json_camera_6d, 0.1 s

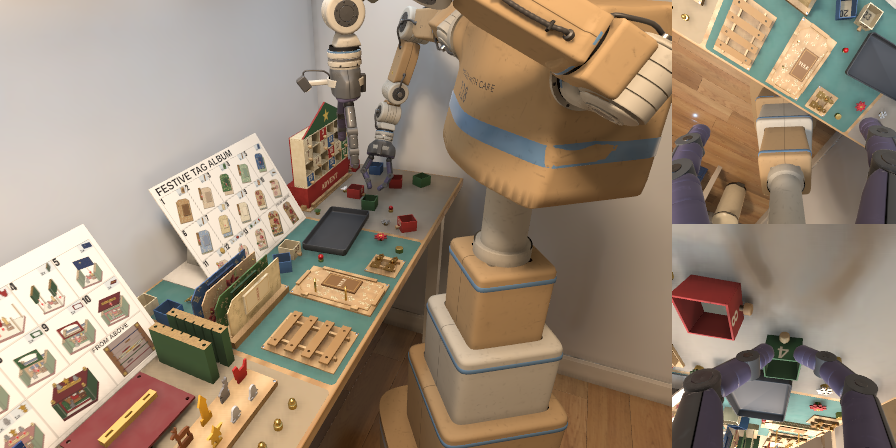R 128 -126 1481, -17 98 12, 95 20 -26, 17, tips 0 -17 146, 0 16 147. L 23 -149 866, 5 87 49, -14 -48 86, 126, tips 0 75 146, 0 -74 147. Base. Camera 679, -5 -87 -49
{"right": {"position": [0.128, -0.126, 1.481], "rotation": [0.277, -0.071, 0.958, 0.945, 0.199, -0.258], "gripper": 0.017, "thumb": [0.000, -0.017, 0.146], "index": [0.000, 0.016, 0.147]}, "left": {"position": [0.023, -0.149, 0.866], "rotation": [-0.989, 0.112, -0.100, -0.142, -0.482, 0.865], "gripper": 0.126, "thumb": [0.000, 0.075, 0.146], "index": [0.000, -0.074, 0.147]}, "base": [0.000, 0.000, 0.000]}

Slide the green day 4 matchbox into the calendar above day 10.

{"right": {"position": [0.124, -0.099, 1.484], "rotation": [0.278, -0.074, 0.958, 0.945, 0.200, -0.259], "gripper": 0.017, "thumb": [0.000, -0.017, 0.146], "index": [0.000, 0.016, 0.147]}, "left": {"position": [0.023, -0.149, 0.867], "rotation": [-0.989, 0.111, -0.100, -0.142, -0.483, 0.864], "gripper": 0.126, "thumb": [0.000, 0.075, 0.146], "index": [0.000, -0.074, 0.147]}, "base": [0.000, 0.000, 0.000]}
